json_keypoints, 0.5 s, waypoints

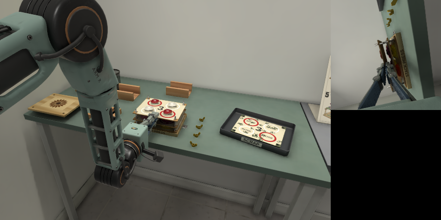R 697 -22 64, 99 10 -3, -3 0 -100, 2. Base. Camera 118 -325 478, 79 35 -51, 42 -91 1
{"arm": {"points": [578.1, -34.0, 67.7, 697.8, -21.9, 75.3, 697.2, -21.9, 53.2]}, "base": [0.0, 0.0, 0.000]}

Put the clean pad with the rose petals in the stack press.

{"arm": {"points": [578.3, -34.0, 66.1, 698.1, -21.9, 69.5, 697.0, -22.0, 49.5]}, "base": [0.2, 0.1, 0.000]}
